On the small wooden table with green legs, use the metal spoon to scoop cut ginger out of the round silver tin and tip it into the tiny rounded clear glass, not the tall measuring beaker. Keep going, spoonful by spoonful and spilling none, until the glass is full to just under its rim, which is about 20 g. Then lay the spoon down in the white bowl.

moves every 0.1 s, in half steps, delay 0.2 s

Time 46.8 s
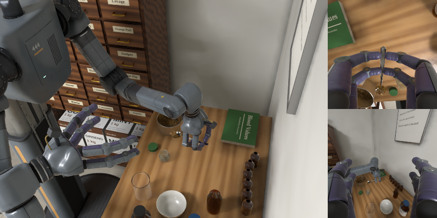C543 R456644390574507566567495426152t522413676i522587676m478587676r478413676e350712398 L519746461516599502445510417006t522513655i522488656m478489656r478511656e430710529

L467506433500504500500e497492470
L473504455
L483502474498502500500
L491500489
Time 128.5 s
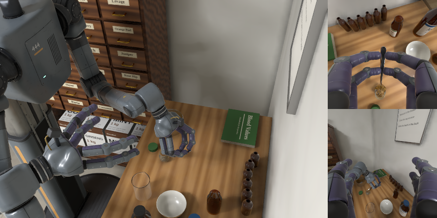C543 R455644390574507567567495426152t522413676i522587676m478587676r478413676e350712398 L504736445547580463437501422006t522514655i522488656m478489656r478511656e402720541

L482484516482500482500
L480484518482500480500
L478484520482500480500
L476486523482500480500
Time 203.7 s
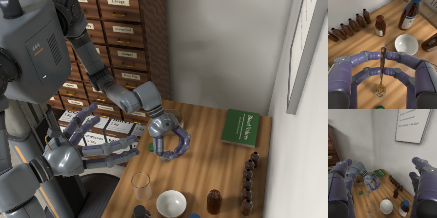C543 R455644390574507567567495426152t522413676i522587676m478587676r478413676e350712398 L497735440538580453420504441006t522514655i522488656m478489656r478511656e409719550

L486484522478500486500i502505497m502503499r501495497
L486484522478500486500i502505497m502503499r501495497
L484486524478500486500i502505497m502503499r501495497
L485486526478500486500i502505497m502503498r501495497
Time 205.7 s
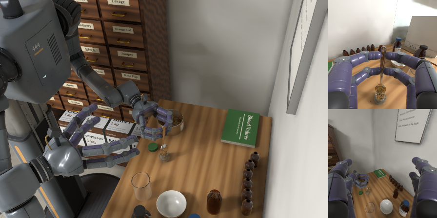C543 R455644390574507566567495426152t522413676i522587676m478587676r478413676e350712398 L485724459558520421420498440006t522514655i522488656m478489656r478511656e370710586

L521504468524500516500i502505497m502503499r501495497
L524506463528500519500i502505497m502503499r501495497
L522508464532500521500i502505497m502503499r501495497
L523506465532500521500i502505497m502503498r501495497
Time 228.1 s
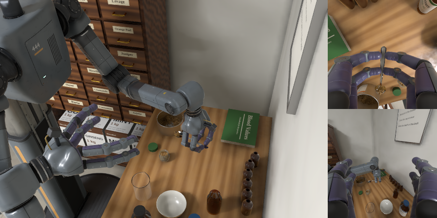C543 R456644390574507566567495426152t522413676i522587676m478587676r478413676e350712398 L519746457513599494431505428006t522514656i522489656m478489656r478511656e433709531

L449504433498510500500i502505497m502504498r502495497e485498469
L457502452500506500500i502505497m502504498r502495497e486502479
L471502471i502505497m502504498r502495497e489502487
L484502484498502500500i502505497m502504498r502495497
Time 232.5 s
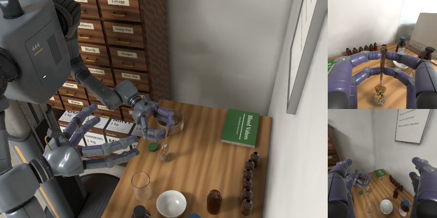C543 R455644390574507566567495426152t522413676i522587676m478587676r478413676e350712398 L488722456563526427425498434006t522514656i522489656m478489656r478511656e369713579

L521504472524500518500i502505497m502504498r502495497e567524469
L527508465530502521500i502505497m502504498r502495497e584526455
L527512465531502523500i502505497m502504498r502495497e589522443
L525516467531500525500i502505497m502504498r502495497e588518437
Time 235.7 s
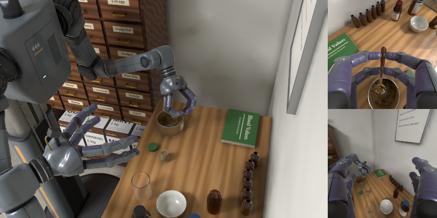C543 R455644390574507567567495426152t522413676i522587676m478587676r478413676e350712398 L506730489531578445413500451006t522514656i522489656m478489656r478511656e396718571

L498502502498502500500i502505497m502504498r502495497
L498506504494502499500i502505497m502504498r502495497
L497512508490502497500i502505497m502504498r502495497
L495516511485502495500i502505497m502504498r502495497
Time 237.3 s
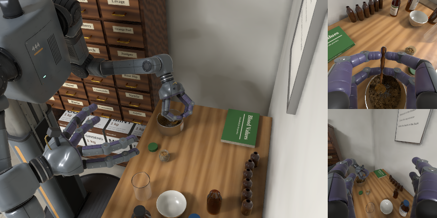C543 R455644390574507566567495426152t522413676i522587676m478587676r478413676e350712398 L503744496529573438411496454006t522514656i522489656m478489656r478511656e384717575

L495516511519500508500i502505497m502504498r502495497
L497514508519498506500i502505497m502504498r502495497
L497500506512496501500i502505497m502504497r502495497
L497482506502496496500i502505497m502504497r502495497
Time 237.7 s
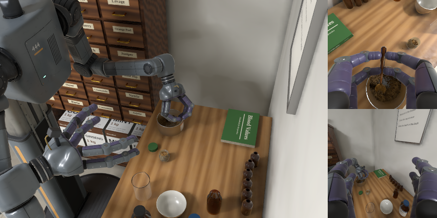C543 R455644390574507566567495426152t522413676i522587676m478587676r478413676e350712398 L502748499524583449412497453006t522514656i522489656m478489656r478511656e389716576

L495468509491496493500i502505497m502504498r502495497
L491462513485498490500i502505497m502504498r502495497
L491462515481500488500i502505497m502504498r502495497
L491464515479498488500i502505497m502504498r502495497
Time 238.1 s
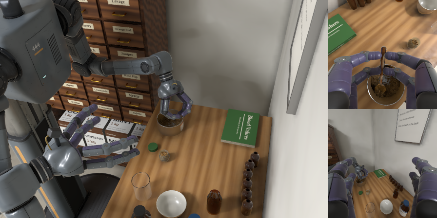C543 R455644390574507567567495426152t522413676i522587676m478587676r478413676e350712398 L501743501528581449413499451006t522514656i522489656m478489656r478511656e388716576

L493470509485498491500i502505497m502504498r502495497
L496476500491500495500i502505497m502504498r502495497
L497482494i502505497m502504498r502495497
L499486492502500500500i502505497m502504498r502495497
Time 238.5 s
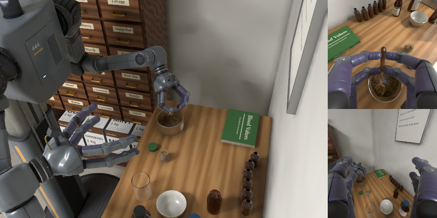C543 R455644390574507567567495426152t522413676i522587676m478587676r478413676e350712398 L499736503535572440413500450006t522514656i522489656m478489656r478511656e378715578

L501488490504500504500i502505497m502504498r502495497
L503490488507500505500i502505497m502504498r502495497
L502496484515502509500i502505497m502504498r502495497
L506502477521502512500i502505497m502504498r502495497
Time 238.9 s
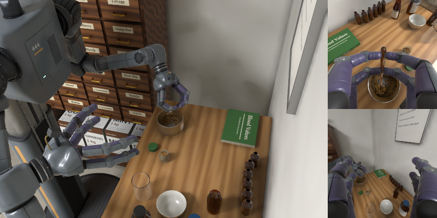C543 R455644390574507566567495426152t522413676i522587676m478587676r478413676e350712398 L499733501534573440413499450006t522514656i522489656m478489656r478511656e379715577

L507508473526502515500i502505497m502504498r502495497
L507510471530502517500i502505497m502504498r502495497
L507510471532502519500i502505497m502504498r502495497
L505512471532502519500i502505497m502504498r502495497
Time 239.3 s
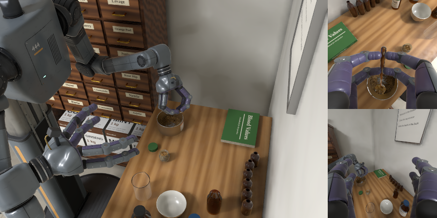C543 R455644390574507566567495426152t522413676i522587676m478587676r478413676e350712398 L500734497527583451413499451006t522514656i522489656m478489656r478511656e392716576

L508518459530500517500i502505497m502504498r502495497
L512522442528496515500i502505497m502504498r502495497
L516520424521494512500i502505497m502504498r502495497
L519514410515492507500i502505497m502504497r502495497
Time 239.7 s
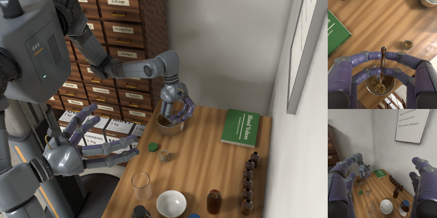C543 R455644390574507566567495426152t522413676i522587676m478587676r478413676e350712398 L502738489513596474413499451006t522514656i522489656m478489656r478511656e412716568

L518514406513490505500i502505497m502504497r502495497
L514516406510490503500i502505497m502504498r502495497
L508516407508492501500i502505497m502504498r502495497e537482428
L504514407506492501500i502505497m502504498r502495497
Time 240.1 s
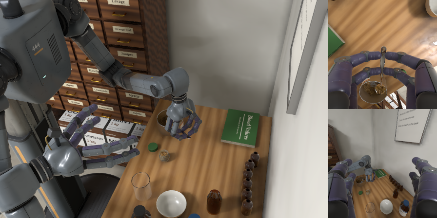C543 R456644390574507566567495426152t522413676i522587676m478587676r478413676e350712398 L506742470508599487416500445006t522514656i522489656m478488656r478511656e425714551

L501512409502492500500i502505497m502504498r502495497
L495512410500492498500i502505497m502504498r502495497
L492512418500494498500i502505497m502504498r502495497
L489510429498494496500i502505497m502504498r502495497
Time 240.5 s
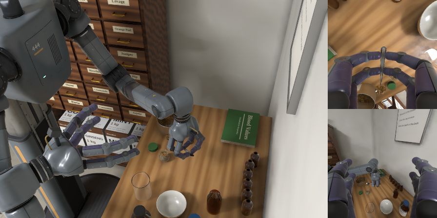C543 R456644390574507566567495426152t522413676i522587676m478587676r478413676e350712398 L506745449508599492420502440006t522514656i522489656m478488656r478511656e432710534

L490506447i502505497m502504498r502495497
L493504467496498498500i502505497m502504498r502495497
L496502484i502505497m502504498r502495497
Li502505497m502504498r502495497
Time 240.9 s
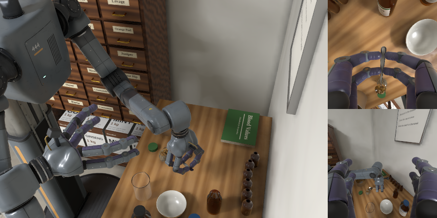C543 R455644390574507566567495426152t522413676i522587676m478587676r478413676e350712398 L505747435510599493422503437006t522514656i522489656m478489656r478511656e433707523

Li502505497m502504498r502495497
Li502505497m502504498r502495497
Li502505497m502504498r502495497
L500498500500500498500i502505497m502504498r502495497
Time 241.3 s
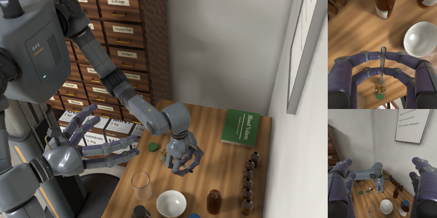C543 R455644390574507566567495426152t522413676i522587676m478587676r478413676e350712398 L504748434510599491422502437006t522514656i522489656m478489656r478511656e432706522

L500498502498500496500i502505497m502504498r502495497
L498496504494500497500i502505497m502504498r502495497
L495490507489498493500i502505497m502504498r502495497
L491486509485498488500i502505497m502504498r502495497e480522542
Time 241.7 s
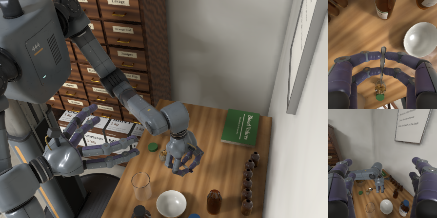C543 R455644390574507566567495426152t522413676i522587676m478587676r478413676e350712398 L504747434512599490422503437006t522514656i522489656m478489656r478511656e432707523

L489484513480500484500i502505497m502504498r502495497e472528555
L488480515476500482500i502505497m502504498r502495497
L488476517474500481500i502505497m502504498r502495497
L486474520474500481500i502505497m502504498r502495497
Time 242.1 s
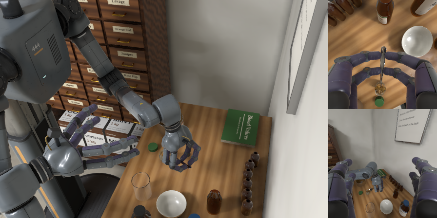C543 R455644390574507567567495426152t522413676i522587676m478587676r478413676e350712398 L503744436522595477423502436006t522514656i522489656m478489656r478511656e427712531

L484474520476500480500i502505497m502504498r502495497
L484472522476500480500i502505497m502504498r502495497
L484474522476500482500i502505497m502504498r502495497
L486478520476500484500i502505497m502504498r502495497
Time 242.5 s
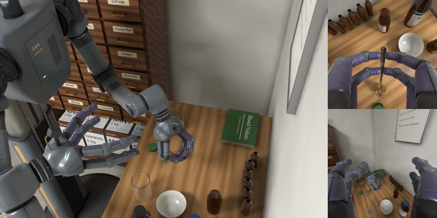C543 R455644390574507567567495426152t522413676i522587676m478587676r478413676e350712398 L500738439535584460423501436006t522514656i522489656m478489656r478511656e416717545

L486480518478500484500i502505497m502504498r502495497
L488482519480500484500i502505497m502504498r502495497
L488484519480500486500i502505497m502504498r502495497e459498550
L486484518480500486500i502505497m502504498r502495497e459496550
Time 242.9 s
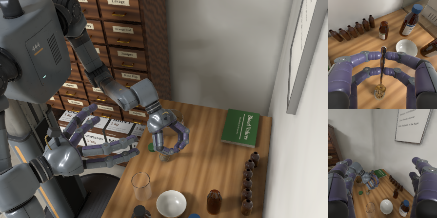C543 R455644390574507567567495426152t522413676i522587676m478587676r478413676e350712398 L497732443545571446423500436006t522514656i522489656m478489656r478511656e405720557

L484486520480500484500i502505497m502504498r502495497
L482486524480500484500i502505497m502504498r502495497
L481486526478500484500i502505497m502504498r502495497
L481488526476500482500i502505497m502504498r502495497
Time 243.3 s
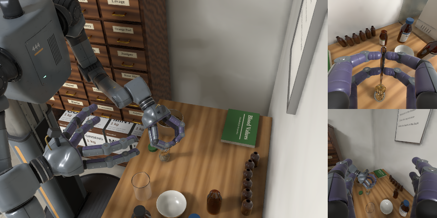C543 R455644390574507567567495426152t522413676i522587676m478587676r478413676e350712398 L494728447552557437423499436006t522514656i522489656m478489656r478511656e396719568

L481490526476500482500i502505497m502504498r502495497
L481492528476500480500i502505497m502504498r502495497
L479494528476500480500i502505497m502504498r502495497
L479496528476498482500i502505497m502504498r502495497
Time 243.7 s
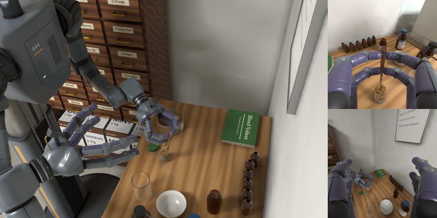C543 R455644390574507567567495426152t522413676i522587676m478587676r478413676e350712398 L490725453558538428423497436006t522514656i522489656m478489656r478511656e382716578

L477498529476498482500i502505497m502504498r502495497
L477502529476500482500i502505497m502504498r502495497
L481502528478500484500i502505497m502504498r502495497
L486502522483500488500i502505497m502504498r502495497
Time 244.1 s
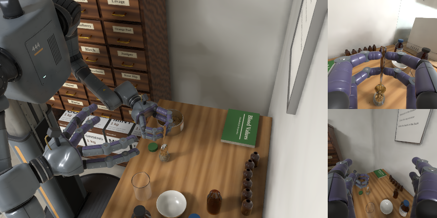C543 R455644390574507567567495426152t522413676i522587676m478587676r478413676e350712398 L485723459562517424423497436006t522514656i522489656m478489656r478511656e368711583

L493504511491500493500i502505497m502504498r502495497
L498502502i502505497m502504498r502495497
Li502505497m502504498r502495497
Li502505497m502504498r502495497
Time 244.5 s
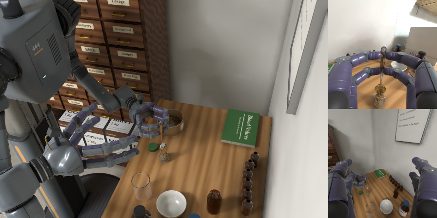C543 R455644390574507567567495426152t522413676i522587676m478587676r478413676e350712398 L483723463563504422422496437006t522514656i522489656m478489656r478511656e362707585

L500496502i502505497m502504498r502495497
L500492500i502505497m502504498r502495497
L505492493507500505500i502505497m502504498r502495497
L512494483513500511500i502505497m502504498r502495497
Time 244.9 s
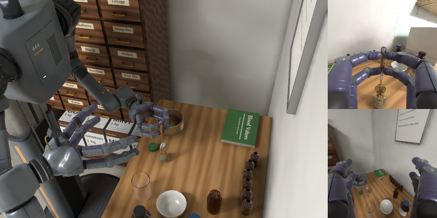C543 R455644390574507566567495426152t522413676i522587676m478587676r478413676e350712398 L483722463563504422422496437006t522514656i522489656m478489656r478511656e362707585

L521496472522500516500i502505497m502504498r502495497
L527500465528500519500i502505497m502504498r502495497
L528502463531500523500i502505497m502504498r502495497e580528480
L528506463531500525500i502505497m502504498r502495497e590528475
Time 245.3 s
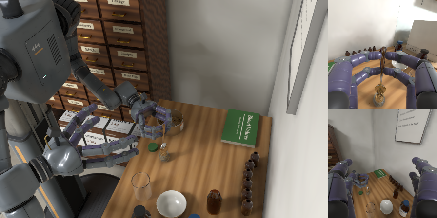C543 R455644390574507566567495426152t522413676i522587676m478587676r478413676e350712398 L486722458562519424423497436006t522514656i522489656m478489656r478511656e367710584

L529510465531500523500i502505497m502504498r502495497e593526462
L527512465531500523500i502505497m502504498r502495497e592522452
L525514467531500525500i502505497m502504498r502496497
L523514467533500525500i502505497m502504497r502496497
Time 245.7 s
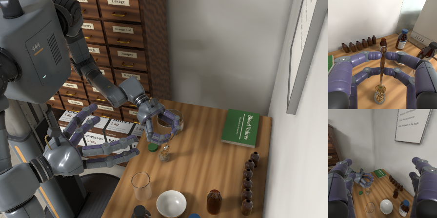C543 R455644390574507566567495426152t522413676i522587676m478587676r478413676e350712398 L492725450557546432423498436006t522514656i522489656m478489656r478511656e385716577

L521516470533500523500i502505498m502503498r502496498
L519514472531500523500i502505498m502503498r502496498
L520514476531500525500i502504498m502503498r502496498
L518516476531502525500i502504497m502503498r502496498
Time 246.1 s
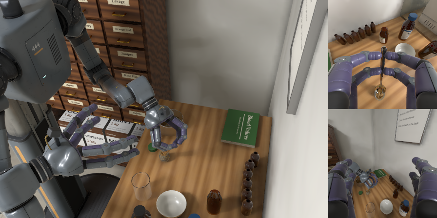C543 R455644390574507566567495426152t522413676i522587676m478587676r478413676e350712398 L497729444547569445424500435006t522514656i522489656m478489656r478511656e403719563

L518520476531502523500i502504497m502503498r502496498
L518522478531500523500i502504497m502503498r502496498
L514522482528500521500i502505498m502503498r502496498
L510520485524500518500i502505498m502503498r502496498
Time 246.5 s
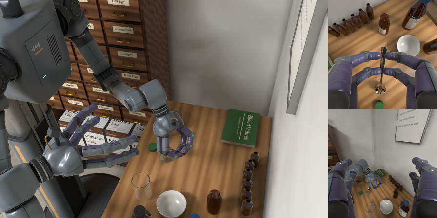C543 R455644390574507566567495426152t522413676i522587676m478587676r478413676e350712398 L501734439532587463423501436006t522514656i522489655m478489656r478511656e418717546

L505514491515500510500i502505498m502503498r502496498
L502506496509500505500i502504497m502503498r502496497
Li502504497m502503498r502496497
Li502504497m502503498r502496497
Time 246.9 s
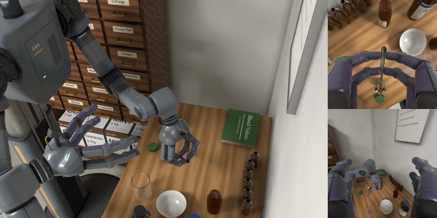C543 R456644390574507566567495426152t522413676i522587676m478587676r478413676e350712398 L502738437522595477423503436006t522514656i522489656m478489656r478511656e427712534

Li502505498m502503498r502496498
Li502505498m502503498r502496498
Li502505498m502503498r502496498
Li502505497m502503498r502496497
